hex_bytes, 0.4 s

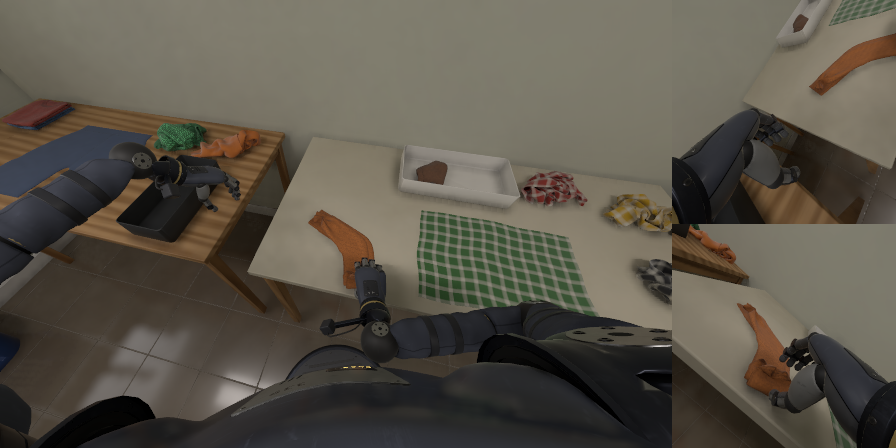R 68 617 239, 0 91 41, 0 -41 91, 46, tips 14 16 124, 21 77 125, 4 78 125, -13 78 122, -28 80 109. L -320 492 424, 1 100 0, -72 0 -69, 50, tips 15 -14 125, 21 -79 125, 4 -79 125, -13 -80 122, -27 -82 109. Base. Head -8 55. Camera 1468, 0 82 57, 100 0 0

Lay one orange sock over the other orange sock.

8037988DF7927FF7FE82480080080080180F80080080080080080F8008008008008008008008008008007AB800800800800800800800800800800800800800800800800800800800800
